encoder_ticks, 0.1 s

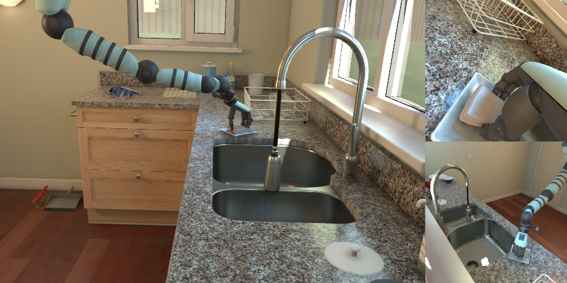R joints -6 56 31 -26 -51 -2, 728 173 946, 0 0 -100, 83 55 0, 46, tips 15 14 125, 23 75 125, 5 75 126, -13 70 122, -33 69 110. Torso joints 416. Base. Camera 578 -1514 1394, 2 95 -30, 100 -1 3
1984,2689,2403,1747,1468,2027,46,15,14,125,23,75,125,5,75,126,-13,70,122,-33,69,110,416,0,0,2048

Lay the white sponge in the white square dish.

1984,2693,2375,1760,1490,2012,31,15,19,124,23,72,125,5,74,125,-13,69,121,-32,69,110,416,0,0,2048
